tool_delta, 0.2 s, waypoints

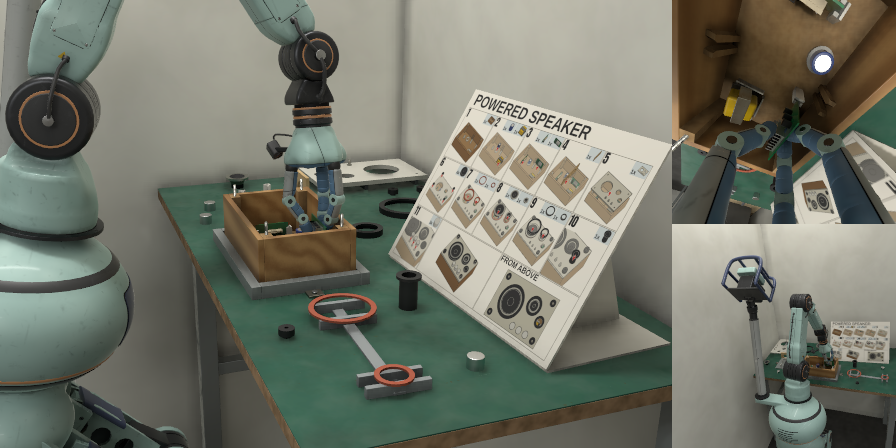R -24 404 1199, 7 98 -18, 95 -1 31, 8, tips 0 -18 150, 8 4 147, -7 5 148. Base. Camera 481, 0 32 95, 100 0 0

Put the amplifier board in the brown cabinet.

R501500505493497501492t500512495i497492497m503491497 B500500500
